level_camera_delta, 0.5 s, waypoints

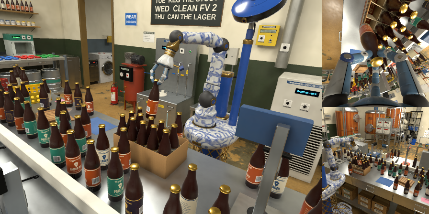R -3 249 1069, -34 92 -20, -60 -37 -70, 20, tips 0 -17 145, 14 6 145, -19 12 146. Base. Camera 632, 2 34 94, 100 -5 0

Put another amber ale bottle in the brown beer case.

R498531467503484505496t500524486i465490474m535478471 B500500500
